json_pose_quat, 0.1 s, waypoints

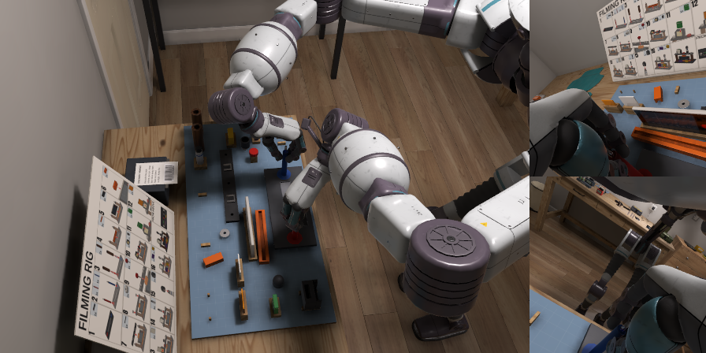R 649 -107 113, -9 1 -100, -100 4 9, 8, tips 21 46 153, 34 77 155, 9 71 154. L 645 97 114, 5 7 -100, -69 -72 -8, 2, tips 20 -47 152, 33 -69 154, 8 -70 153. Base. Camera 828 760 1167, -9 -60 -79, -99 13 1
{"right": {"position": [0.649, -0.107, 0.113], "rotation": [0.029, 0.691, -0.722, -0.032], "gripper": 0.008, "thumb": [0.021, 0.046, 0.153], "index": [0.034, 0.077, 0.155], "middle": [0.009, 0.071, 0.154]}, "left": {"position": [0.645, 0.097, 0.114], "rotation": [0.040, -0.927, 0.373, -0.013], "gripper": 0.002, "thumb": [0.020, -0.047, 0.152], "index": [0.033, -0.069, 0.154], "middle": [0.008, -0.070, 0.153]}, "base": [0.000, 0.000, 0.000]}

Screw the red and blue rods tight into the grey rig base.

{"right": {"position": [0.649, -0.106, 0.112], "rotation": [0.030, 0.693, -0.720, -0.031], "gripper": 0.000, "thumb": [0.022, 0.055, 0.150], "index": [0.033, 0.072, 0.153], "middle": [0.009, 0.067, 0.153]}, "left": {"position": [0.646, 0.099, 0.114], "rotation": [0.039, -0.928, 0.369, -0.013], "gripper": 0.000, "thumb": [0.025, -0.072, 0.142], "index": [0.031, -0.060, 0.150], "middle": [0.008, -0.061, 0.149]}}
